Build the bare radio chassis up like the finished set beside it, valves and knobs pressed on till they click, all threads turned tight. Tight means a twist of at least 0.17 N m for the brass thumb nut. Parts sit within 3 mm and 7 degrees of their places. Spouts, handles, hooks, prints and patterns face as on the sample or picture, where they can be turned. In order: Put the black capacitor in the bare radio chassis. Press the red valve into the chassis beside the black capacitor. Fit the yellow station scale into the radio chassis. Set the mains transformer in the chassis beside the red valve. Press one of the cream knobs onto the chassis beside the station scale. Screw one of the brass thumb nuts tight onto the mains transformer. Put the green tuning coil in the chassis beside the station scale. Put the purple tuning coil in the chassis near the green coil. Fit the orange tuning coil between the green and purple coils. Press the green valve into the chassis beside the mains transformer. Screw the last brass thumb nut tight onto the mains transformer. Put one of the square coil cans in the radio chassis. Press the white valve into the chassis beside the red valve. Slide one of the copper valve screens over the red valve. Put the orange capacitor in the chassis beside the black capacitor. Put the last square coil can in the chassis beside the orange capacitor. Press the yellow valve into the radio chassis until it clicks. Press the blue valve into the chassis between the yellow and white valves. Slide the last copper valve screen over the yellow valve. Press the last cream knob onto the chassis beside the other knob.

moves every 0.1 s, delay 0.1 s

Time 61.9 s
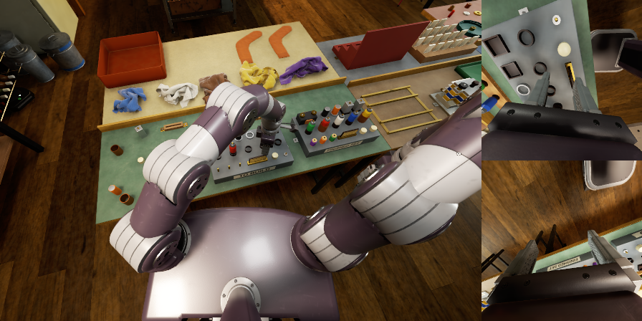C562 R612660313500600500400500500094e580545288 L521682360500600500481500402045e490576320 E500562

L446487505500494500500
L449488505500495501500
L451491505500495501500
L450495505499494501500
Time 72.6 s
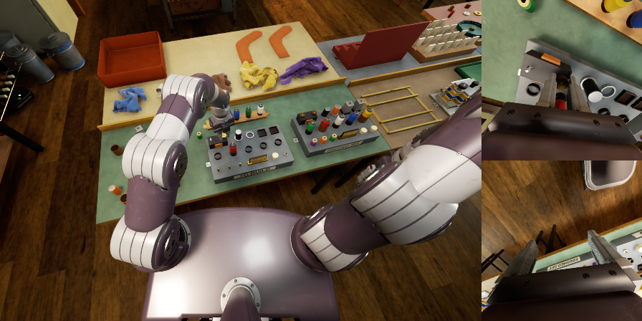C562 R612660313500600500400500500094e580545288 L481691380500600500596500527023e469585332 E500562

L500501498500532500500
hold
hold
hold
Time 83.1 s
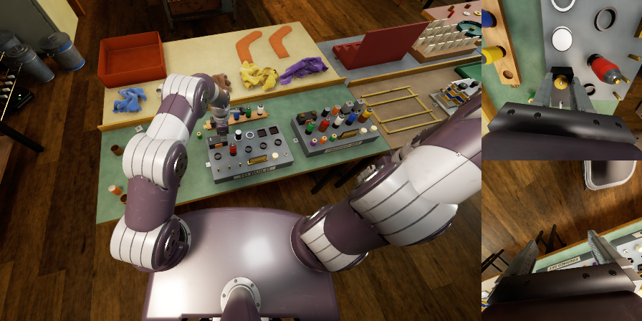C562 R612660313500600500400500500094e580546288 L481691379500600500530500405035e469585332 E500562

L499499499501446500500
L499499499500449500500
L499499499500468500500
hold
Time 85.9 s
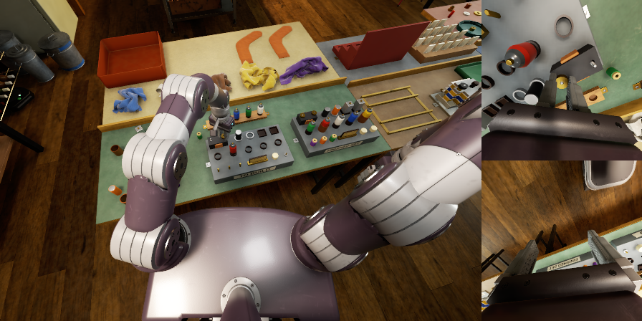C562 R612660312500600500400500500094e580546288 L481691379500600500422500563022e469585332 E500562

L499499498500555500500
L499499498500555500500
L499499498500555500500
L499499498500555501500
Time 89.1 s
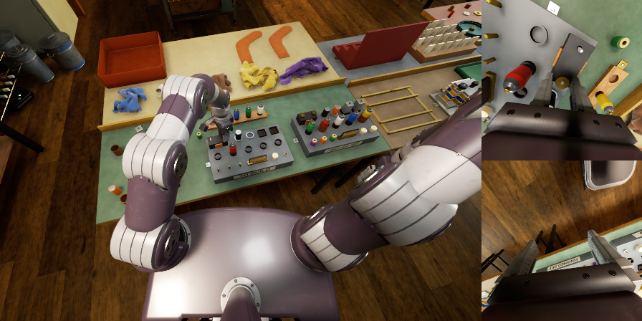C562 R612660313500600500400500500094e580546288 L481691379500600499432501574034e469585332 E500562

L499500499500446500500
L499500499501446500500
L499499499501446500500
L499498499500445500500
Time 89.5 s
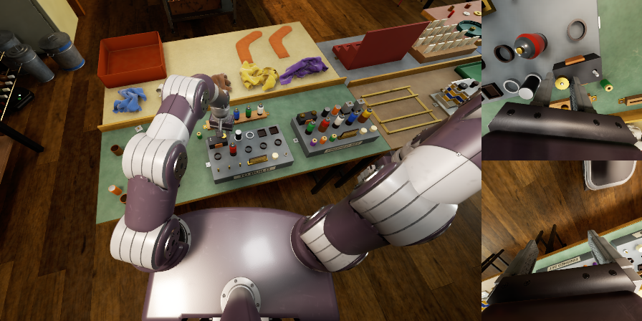C562 R612660313500600500400500500094e580546288 L481691379500600500400500500034e469585332 E500562

L499499499500445500500
L499499499500445500500
L499499499500446500500
L499499499501446500500
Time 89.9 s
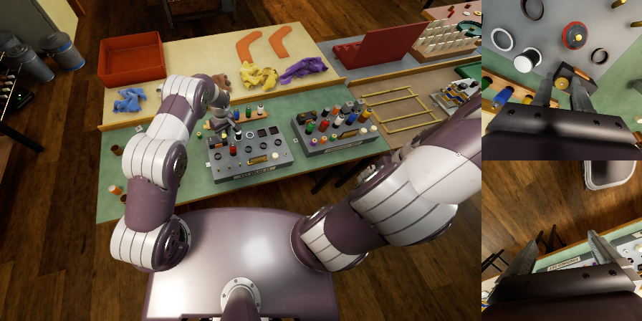C562 R612660313500600500400500500094e580546288 L481691379500600500433500426034e469585332 E500562

L499500499501446500500
L499499499500446499500
L499499499500445499500
L499499499501445500500
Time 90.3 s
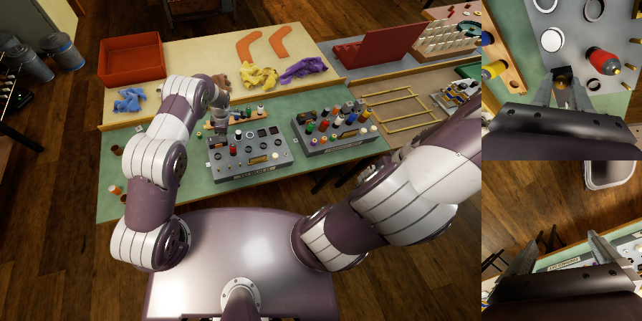C562 R612660313500600500400500500094e580546288 L481691379500600500509500400034e468585332 E500562

L499499499500446501500
L500499499500446500500
Re500501500 L500499499501449500500e501498503
L499499499500468500500
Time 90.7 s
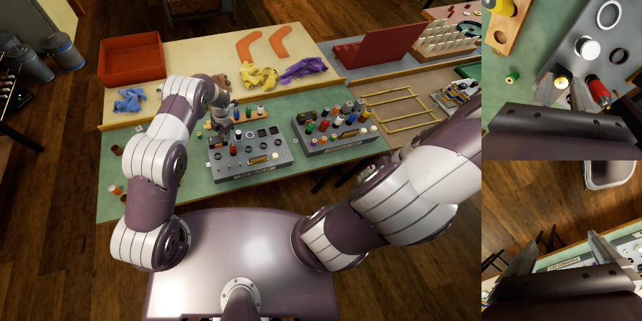C562 R612660313500600500400500500094e580546288 L481691379500600500580500439034e469584332 E500562

L499500499500489500500
hold
L499499499500501500466
hold
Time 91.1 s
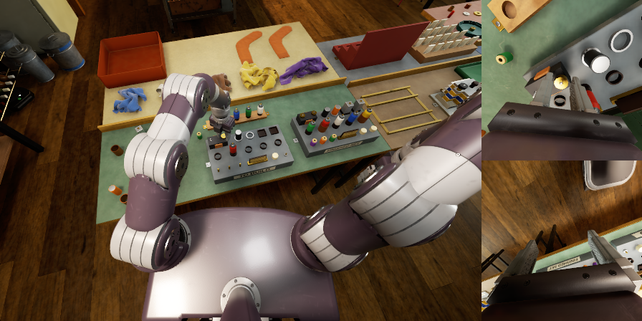C562 R612660313500600500400500500094e580546288 L481691379500600500590500456034e469584333 E500562

hold
hold
L500499499500504500500
L500499499500523500500
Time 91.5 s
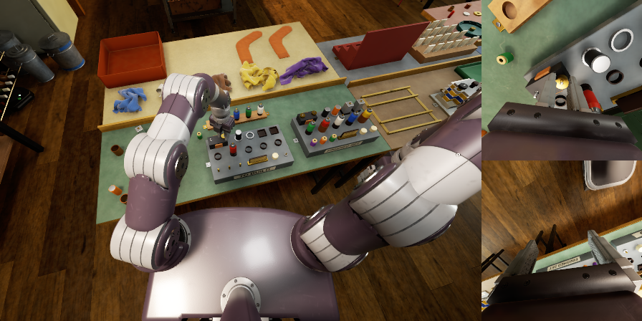C562 R612660313500600500400500500094e580546288 L481691379500600500589500454024e469585333 E500562

L500499499500544500500
L500499499500553500500
L500499499500555500500
L500499499500555500500
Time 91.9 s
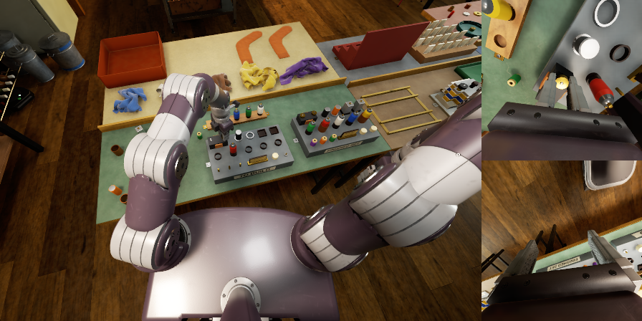C562 R612660313500600500400500500094e580546288 L481691379500600500544500410024e469584333 E500562

L500499499500555500500
L500499498500555500500
L500499498500555500500
L500499498499555500500
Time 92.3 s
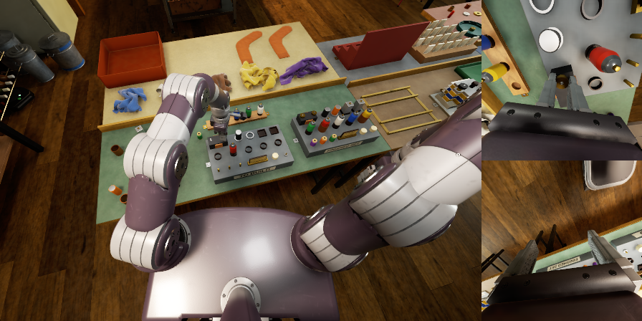C562 R612660313500600500400500500094e580546288 L481691379500600501463501407024e469584332 E500562

L500499498499555500500
L500499498499555500500
L500499498499555500500
L500499498499556500500
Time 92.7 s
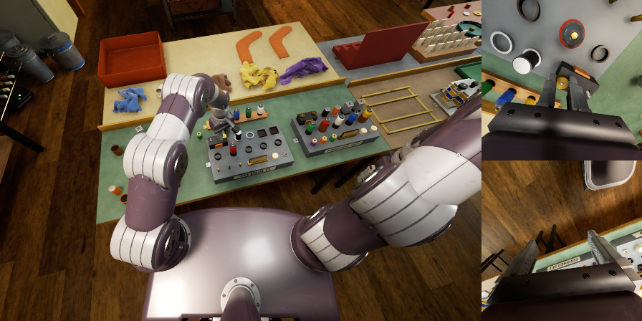C562 R612660313500600500400500500094e580546288 L481691379500600501407501464024e469584333 E500562

L500499498499555500500
L500499498499555500500
L500499498500555500500
L500499498500555500500
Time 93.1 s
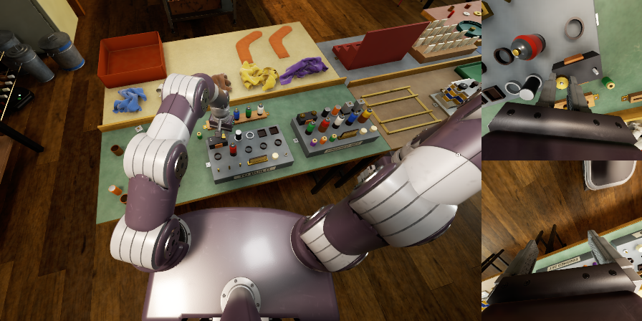C562 R612660312500600500400500500094e580546288 L481691379500600500411501545024e469585333 E500562

L500499498500555500500
L500499498500556500500
L499499498500556500500
L499499498500556500500
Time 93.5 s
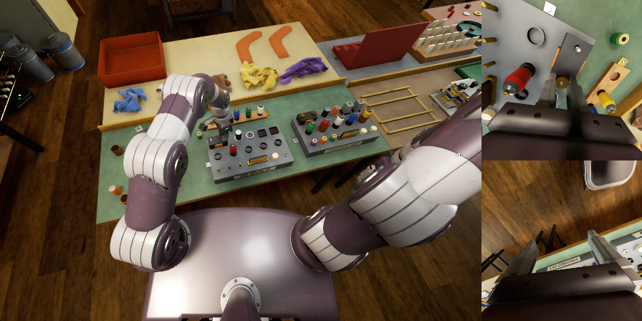C562 R612660313500600500400500500094e580546288 L481691379500600500474500596023e469585333 E500562

L499499498500555500500
L499499498500556500500
L499499498500557500500
L499499499500557500500
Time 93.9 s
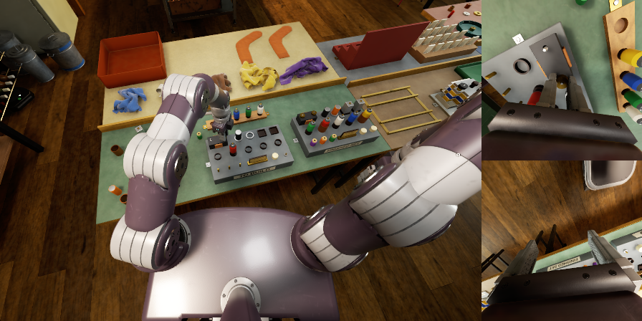C562 R612660313500600500400500500094e580546288 L481691379500600500552500585024e469585332 E500562

L499499499500557500500
L499499499500556500500
L499499499500552500500
L499499499500534500500
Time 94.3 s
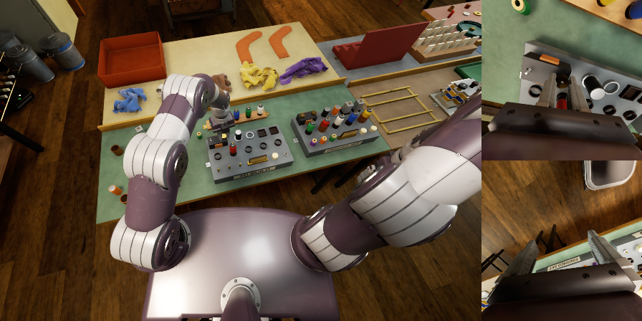C562 R612660313500600500400500500094e580546288 L481691379500600500598500519024e469585333 E500562

L500499500500513500500
hold
hold
L500499500500500500511
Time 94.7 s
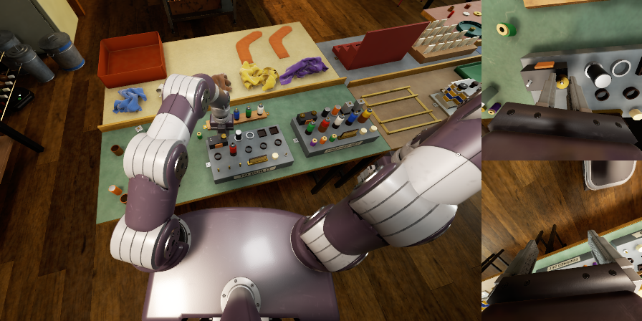C562 R612660313500600500400500500094e580546288 L481691379500600500600500499024e469585333 E500562

hold
hold
hold
L498499498501488500500
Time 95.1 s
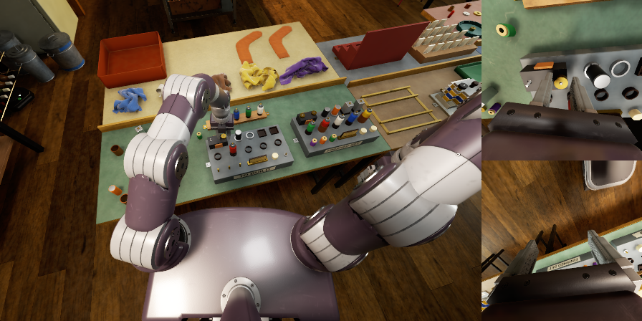C562 R612660313500600500400500500094e580546288 L481691379499600500600501499035e469585333 E500562

L498499498501466500500
L499499499500450500500
L500499500500445500500
L499499499500445500500
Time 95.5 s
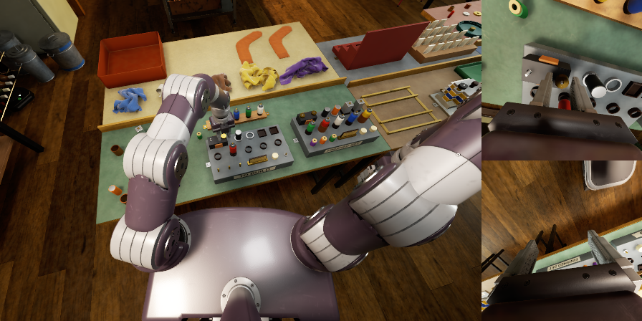C562 R612660313500600500400500500094e580546288 L481691379499600500586501552035e469585333 E500562

L499499499500446500500
L499499499500446500500
L499499499501445500500
L499499499501445500500
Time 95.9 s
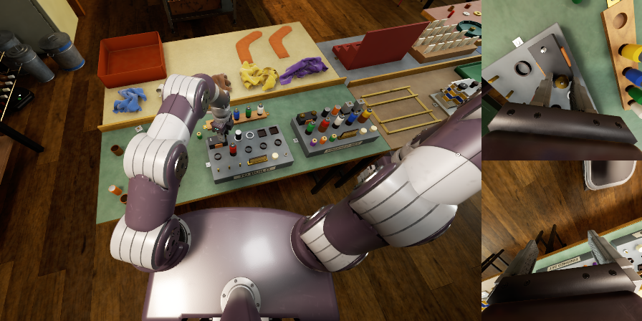C562 R612660313500600500400500500094e580546288 L481691379500600499520501598035e469585333 E500562

L499499499500446500500
L499500499500445500500
L499500499500445500500
L500499499500446500500
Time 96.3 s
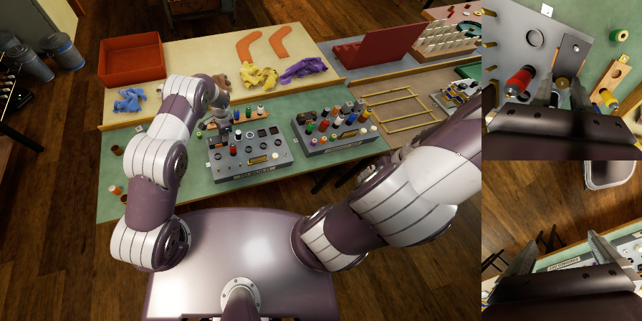C562 R612660313500600500400500500094e580546288 L481691379500600500440500580035e469585333 E500562

L499499499500446500500
L499499499501446500500
L499499499501445500500
L499499499500445499500
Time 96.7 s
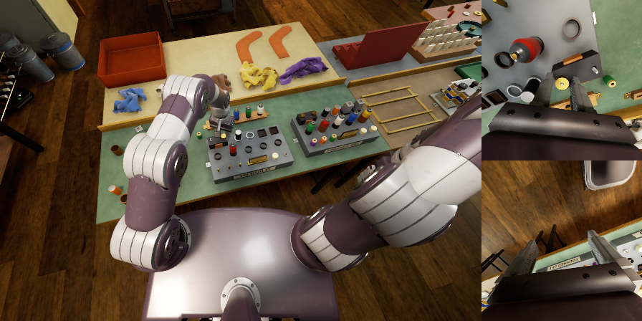C562 R612660313500600500400500500094e580546288 L481691379500600500401500510035e469585332 E500562

L499499499500446499500
L499499499500446500500
L499499499500445500500
L500499499500445500500
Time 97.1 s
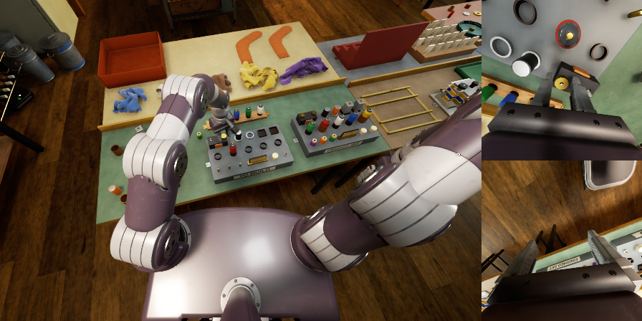C562 R612660313500600500400500500094e580546288 L481691379500600500425500433035e469585332 E500562

L499499499501446500500
L499499499501445500500
L499499499500445500500
L499500499500446500500
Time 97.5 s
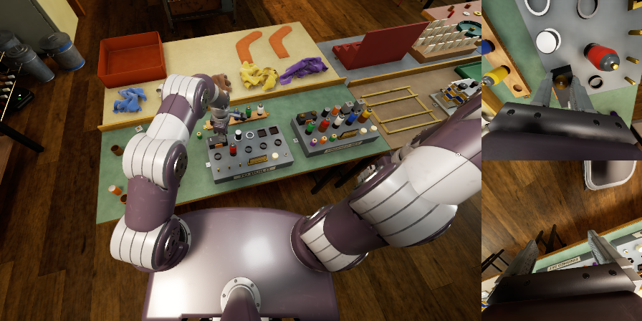C562 R612660313500600500400500500094e580546288 L481691379500600500500500400035e469585332 E500562

L499500499501446500500
L499499499501445500500
L499499499500445500500
L499499499500458500500
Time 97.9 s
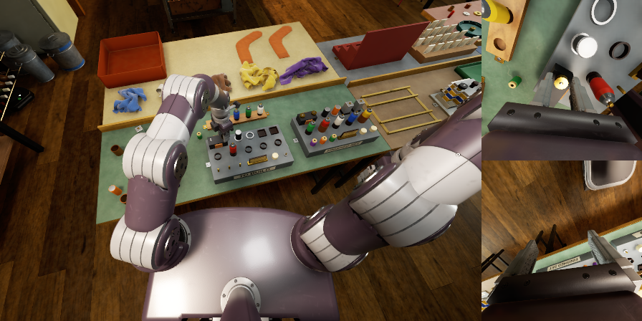C562 R612660313500600500400500500094e580546288 L481691379500600500574500432035e469585332 E500562

L499499499500480500500
hold
hold
L499499499500501500465
